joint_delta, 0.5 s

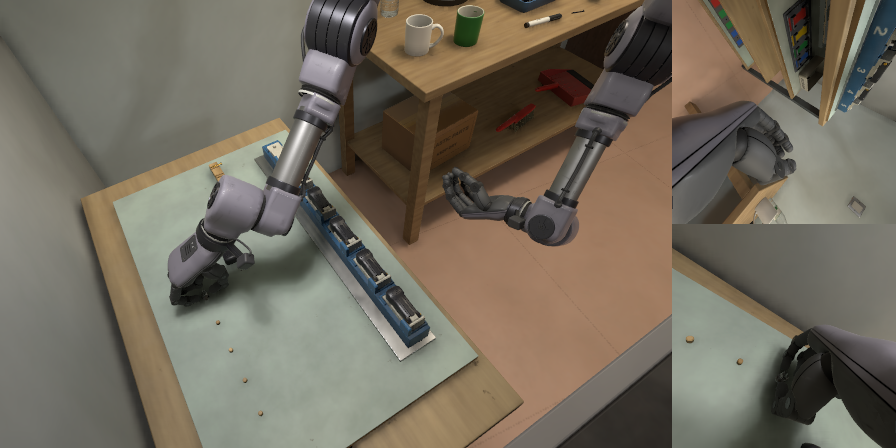R joints 25 6 29 -39 -30 72, 547 -397 19, 0 -1 -100, 73 -68 1, 8, tips 16 30 109, 22 63 109, 5 43 75, -11 40 66, -27 38 60. L joints -6 -9 46 63 -86 21, 100 -61 41, -45 -80 40, -11 50 86, 10, tips 15 -34 124, 22 -59 125, 5 -59 125, -12 -60 122, -31 -61 110. Torso joints 661. Base. Camera 776 20 707, -54 -30 -78, -43 90 -5

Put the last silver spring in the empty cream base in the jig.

R500500501501500499492t500506500i500490500m500500500r500500500l500500500 L500500500500500500499t500500500i500500499m500501499r500500500l500499500 B500500500
